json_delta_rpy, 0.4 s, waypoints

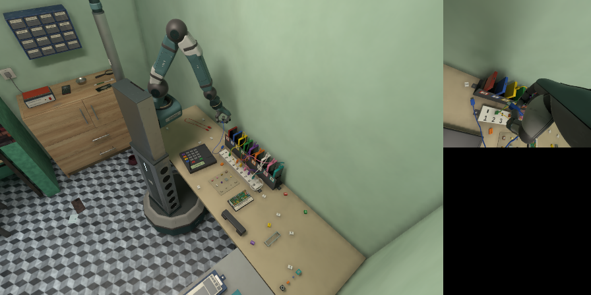R 288 -282 287, -24 1 -97, 78 -59 -20, 0, tips 20 37 106, 18 58 107, 6 45 62. Base. Camera -541 -1028 1249, 51 46 -73, 68 -73 1

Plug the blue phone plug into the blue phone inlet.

{"arm": {"position": {"x": 17.4, "y": -20.3, "z": -17.7}, "rotation": {"roll": -13.4, "pitch": 9.4, "yaw": 26.6}, "thumb": {"thumb_x": 1.9, "thumb_y": 21.9, "thumb_z": -14.8}, "index": {"index_x": 4.7, "index_y": -20.1, "index_z": -14.2}, "middle": {"middle_x": 0.0, "middle_y": 0.9, "middle_z": 0.1}}, "base": {"forward": -0.1, "left": 0.0, "turn_left": 0.0}}
